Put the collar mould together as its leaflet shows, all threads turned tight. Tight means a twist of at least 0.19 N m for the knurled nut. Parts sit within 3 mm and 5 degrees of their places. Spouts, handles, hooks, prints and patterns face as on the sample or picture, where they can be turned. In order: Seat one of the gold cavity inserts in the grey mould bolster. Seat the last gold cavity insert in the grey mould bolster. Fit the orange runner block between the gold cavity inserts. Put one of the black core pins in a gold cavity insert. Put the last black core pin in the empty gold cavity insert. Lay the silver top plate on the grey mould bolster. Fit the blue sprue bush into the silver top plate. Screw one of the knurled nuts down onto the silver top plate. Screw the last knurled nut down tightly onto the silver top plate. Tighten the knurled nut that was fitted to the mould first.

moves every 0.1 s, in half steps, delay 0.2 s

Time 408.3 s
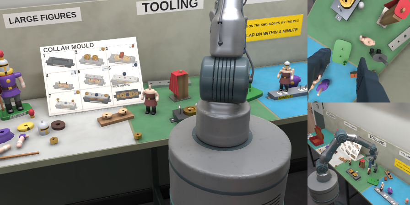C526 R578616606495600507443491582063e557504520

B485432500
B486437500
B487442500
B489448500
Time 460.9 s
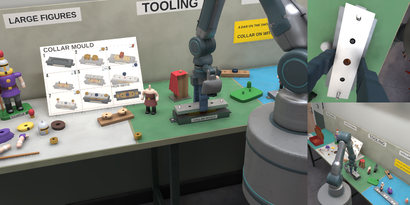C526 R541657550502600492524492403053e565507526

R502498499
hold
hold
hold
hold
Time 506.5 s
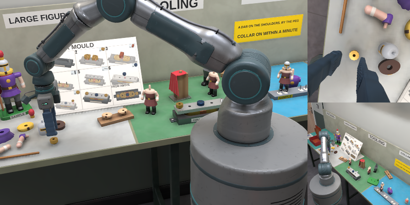C526 R400657521500600501479499598040e476538495

R502534498
R503522495
R503510495
hold
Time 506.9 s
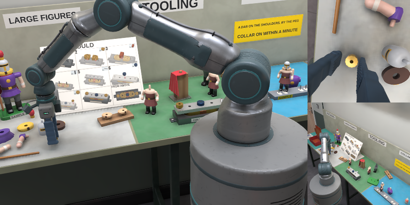C526 R400666521500600500479500598040e473545497

hold
hold
R502496500500500500460
hold
hold
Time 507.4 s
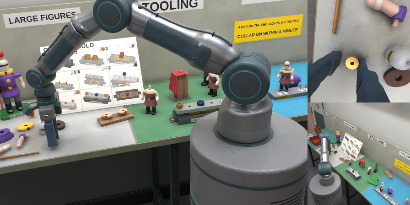C526 R400667521500600500479500598040e472546497

hold
hold
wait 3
R504484499
R506468499500498500500
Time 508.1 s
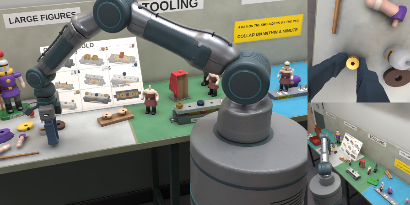C526 R400667521500600500479500598027e472546497

R516440499500490500500
R533422499500478500500
R566418501500458500500
R597430503500438500500
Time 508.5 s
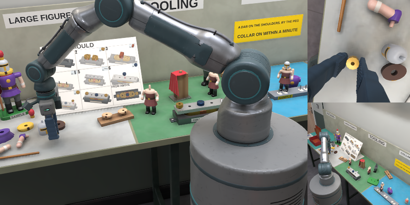C526 R402657521500600500472500596027e477538496

R622454505500422500500
R633472509500414500500
R638486510500412497500
R639488513500410497500
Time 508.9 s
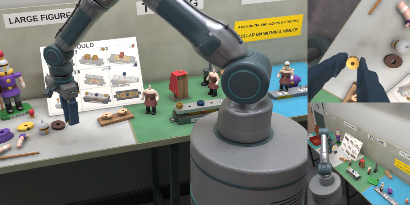C526 R424647522499600500430499571027e491519495

R638490515500408497500
R638490518499408498500
R637490520499410498500
R638490524500410498500
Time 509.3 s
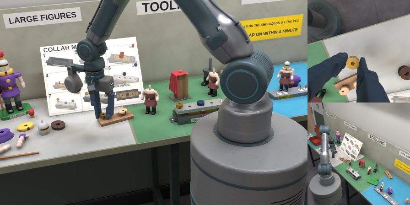C526 R451646525499600500401499516027e505508497

R636490527502408498500
R635490529500408498500
R635490531501408498500
R635490535501408498500
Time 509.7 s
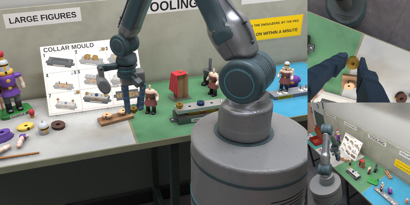C526 R475644529499600500408499461027e516502498

R634490537501408498500
R634490539501408496500
R633492543502410496500
R632492547501410497500
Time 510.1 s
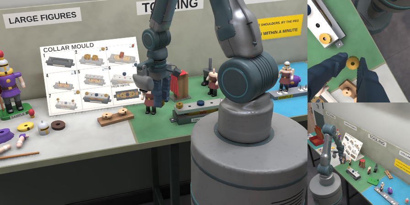C526 R501643535499600499449499414027e531496500

R632490547501408497500
R631490550502408498500
R631490550502410498500
R628490556503410496500
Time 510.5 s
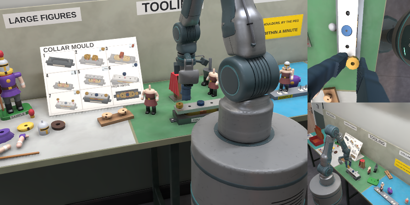C526 R527641544499600499510500401027e544494503

R625492556503412497500
R617496553502418496500
R598510546502432497500
R572526535501450496500
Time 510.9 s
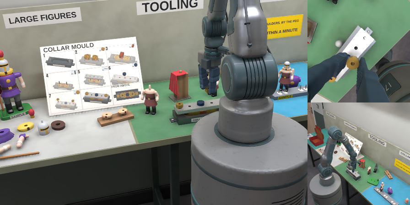C526 R552640554499600500566501425027e556494506

R539536520500472497500
R515532512501488497500
R504518502
hold
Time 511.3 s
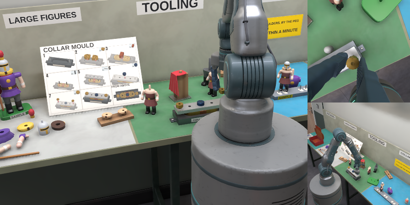C526 R565646561500600500585500448027e562498516

R501498497
R499498498
hold
hold
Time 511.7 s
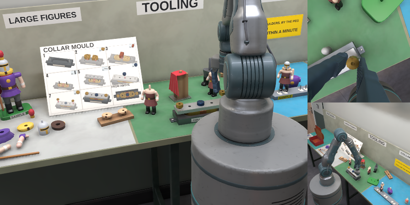C526 R565647561500600500586500448027e562499517

hold
R497498495
R495498496
hold
hold
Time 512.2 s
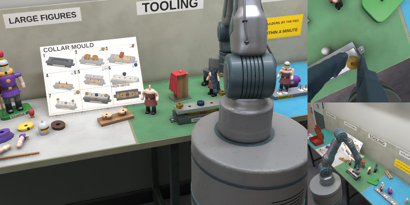C526 R564648561500600500586500448027e562499517

hold
R501498497
R500502496
R497504495
R497506495
R498508497499498498500
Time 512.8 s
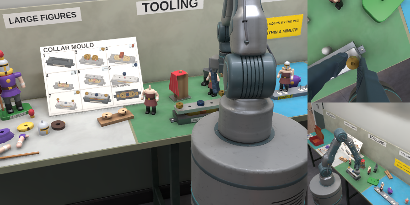C526 R564648561500600500586500448027e562499517

R500510496
R498510497
R498508497
R499508498
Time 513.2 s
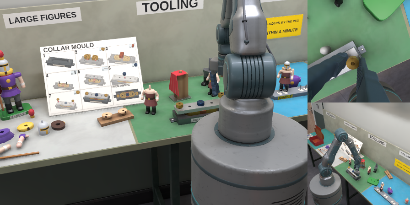C526 R564650560501600499586499449027e562500520

R501508497
R501508497
hold
R499498498
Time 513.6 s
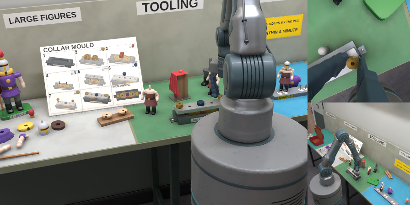C526 R564652560501600499586499449027e562501521

hold
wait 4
R498496497501522502500
R494496494503548501500
R493496493503580501500
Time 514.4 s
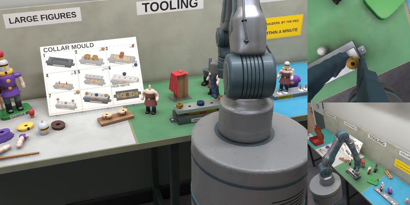C526 R564653560501600499586499449027e562501522

R490496490501602502500
R487496494501616501500
R486496496502620501500
R485496499502624501500
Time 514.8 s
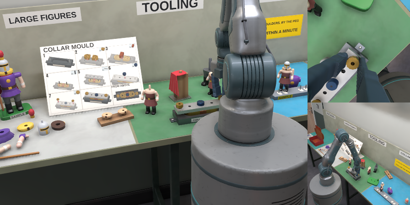C526 R562653559501600499543499410027e561501521

R486496500502624500500
R486496503504624500500
R487496506504624499500
R489496509503624498500
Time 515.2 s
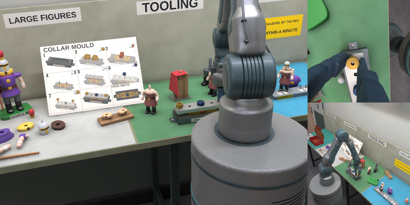C526 R560653558500600499470499405027e560501521

R491496511503622497500
R496496512501622498500
R499496513501622498500
R502496513501624496500
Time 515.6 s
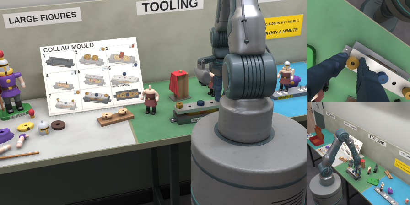C526 R558653560500600499408499460027e559502522

R504496512500624496500
R507496511500624498500
R509496509501622497500
R512496506500622497500
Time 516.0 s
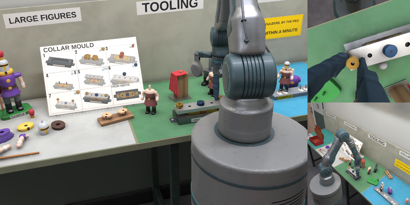C526 R558653564499600499415499553027e559502523

R513496503500624497500
R513496500499624497500
R513496497499624498500
R512496495498622498500
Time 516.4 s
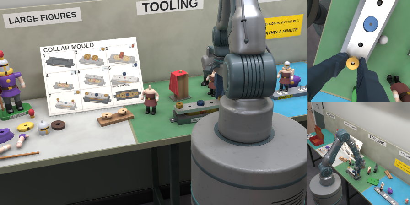C526 R560653565499600500474499596027e560503524

R513496492498622498500
R511496489497622499500
R508496487498616501500
R506496489499594501500
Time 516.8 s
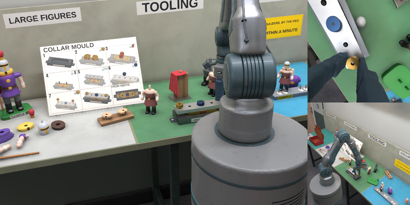C526 R563653565500600501555499583027e562503524

R503496492497568501500
R501496494497538501500
hold
hold
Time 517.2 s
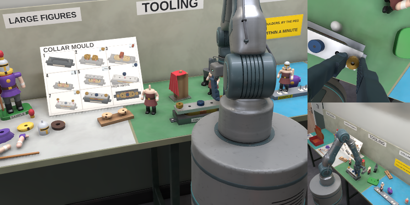C526 R564653563500600501595499532027e562502523

hold
R498498499500500500510
R498498499500500500509
hold
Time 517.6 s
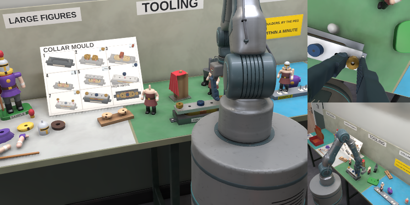C526 R564653563501600500597499525027e562502523

R499498498499500502500
R498498499499488502500
R501498502500468500500
R500498506500440500500
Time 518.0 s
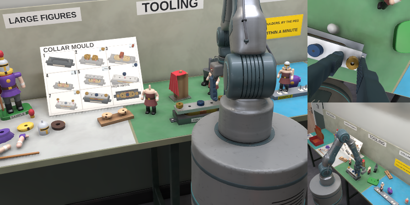C526 R564653563500600500597500526036e562502523

R495498507500412500500
R489498508500392500500
R485498507500382500500
R486498505500378500500
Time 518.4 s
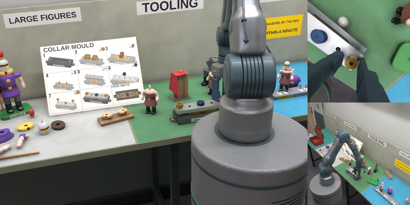C526 R564653565500600500574500567036e562503524

R485498502500378500500
R482498497500378500500
R481498494500378500500
R483498492500378502500
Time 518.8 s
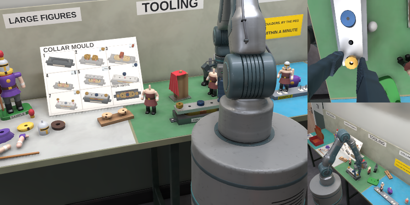C526 R561653566500600500500500600036e561503524

R485498489499380502500
R487498486499380502500
R491496483500378500500
R494496482500378500500
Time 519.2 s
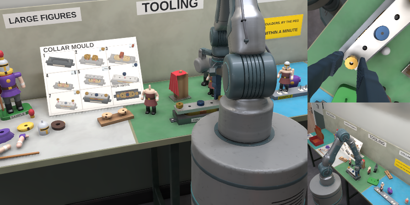C526 R557653564500600499419500558036e559503524

R498498481500378500500
R500498482500378500500
R504498482500378500500
R506498483500380500500
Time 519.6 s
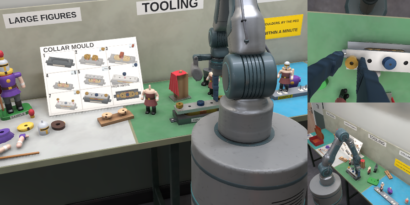C526 R557653561500600500401500488036e558502523

R509498485498380499500
R514498488498378499500
R516498491500378500500
R517498493500378500500
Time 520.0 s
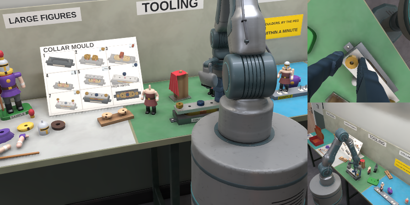C526 R559653558501600500452500412036e559501522

R516496497500378500500
R516498501500378500500
R516498504500378500500
R513498507500380500500
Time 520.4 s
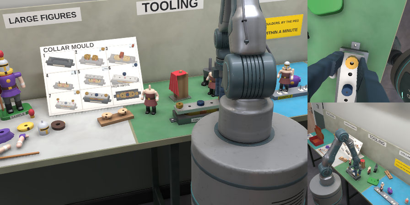C526 R562653558500600500534500406036e561501521

R511496509501382498500
R507498510501396499500
R501498509500420500500
R498498505500450500464
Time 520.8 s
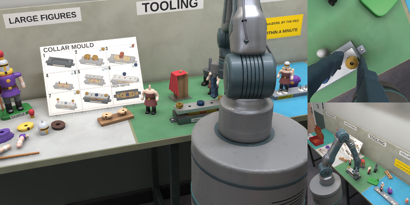C526 R564653560500600500591500458036e563502522

R496498501500476500500
hold
hold
hold
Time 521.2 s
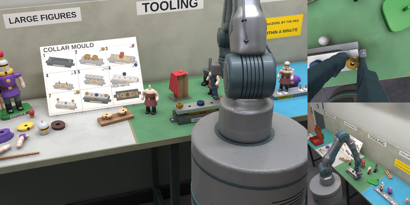C526 R564653561500600500598500481028e563502523

hold
R499498494500522500500
R496498493500548500500
R495498489500578500500
R492498488502600499500
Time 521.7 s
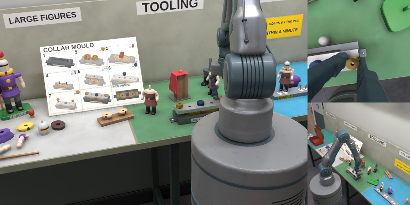C526 R564653561500600500597500476028e562502523

R489498488502616499500
R487498490500620500500
R485498493500622500500
R484498496502622501500
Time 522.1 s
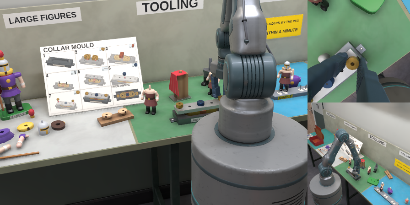C526 R563653559501600500564499423028e562501522

R484498500502622501500
R484498503502622500500
R485498506502622500500
R486498509503622501500
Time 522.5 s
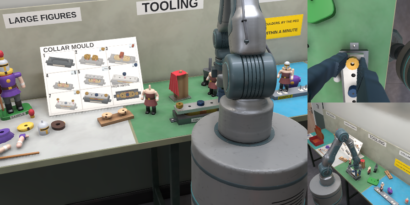C526 R561653558501600499485500401028e560501522

R489498512503622501500
R492498514503622500500
R496498514503622499500
R499498515503622499500
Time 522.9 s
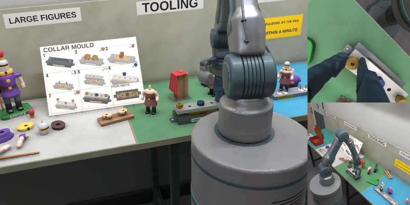C526 R558653560501600499416500446028e559502522

R502498514502622498500
R505498514502622498500
R510498512501622498500
R512498510501620497500
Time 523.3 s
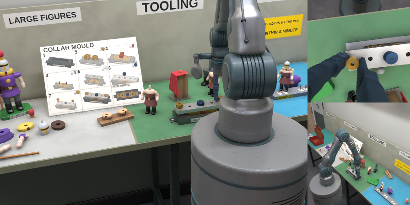C526 R558653563499600499407500537028e559503524

R514498507500620497500
R515498504500622497500
R515498501499622497500
R515498497499620498500
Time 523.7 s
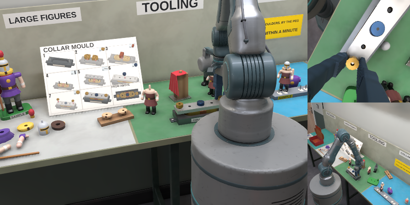C526 R559653565499600500466500594028e561503524

R514498494498620498500
R515498491498622498500
R513498488497620499500
R510498486497614499500
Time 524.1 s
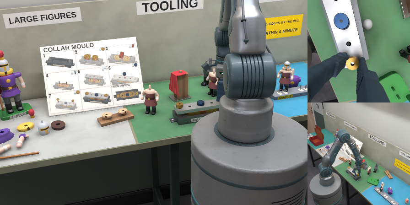C526 R562653565499600501538500593028e562503524

R507498487497592500500
R503498488497566501500
R501498492498536499500
hold
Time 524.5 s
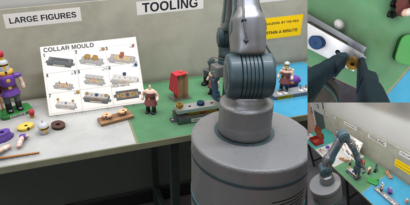C526 R564653563500600501591499540028e562502523

hold
hold
R499498496498500501510
R499498496498500501509
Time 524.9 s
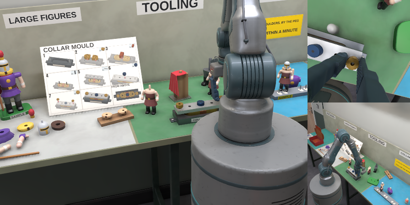C526 R564653563500600501597499525028e562502523

hold
hold
hold
hold
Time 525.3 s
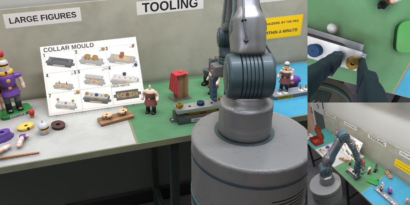C526 R564653563500600500597500525037e563502523

R500498500500488500500
R501498504500468500500
R500498508500440500500
R495496509500412500500
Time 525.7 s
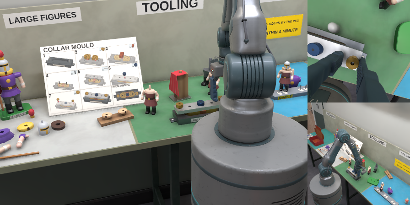C526 R564653563500600500595500530037e563502523

R489496508500390500500
R487498508500380500500
R484498506500378500500
R483498503501380502500
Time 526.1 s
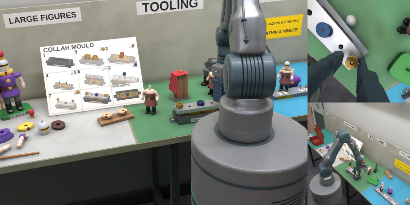C526 R563653565500600499559500581037e562503524

R482498497501380502500
R483498494500378500500
R483498492500378500500
R485496489500378500500
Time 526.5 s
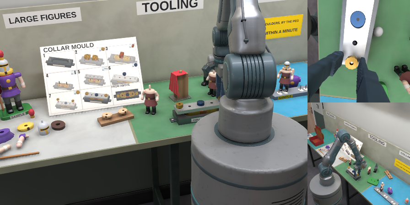C526 R560653566500600499479501598037e560503525

R487498486499378502500
R491498483499378501500
R494498482500380500500
R497496482500380500500
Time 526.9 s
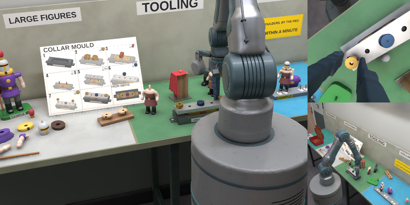C526 R557653563500600499408501540037e558503524

R500496482500378500500
R504498482500378502500
R508498483500378502500
R509498485498378499500
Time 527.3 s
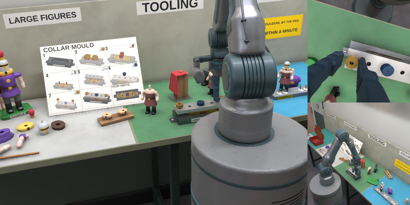C526 R557653561501600500405501468037e558502523

R514498488498378499500
R515498490500378500500
R517498493500380500500
R516498497500378500500
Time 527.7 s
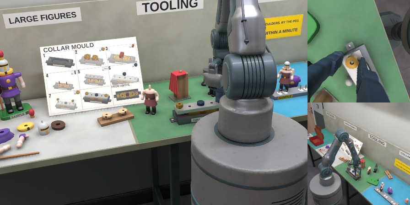C526 R559653558501600499461500408037e559501522

R516498501500378500500
R516498504500378500500
R513498507500380500500
R511498509500382500500
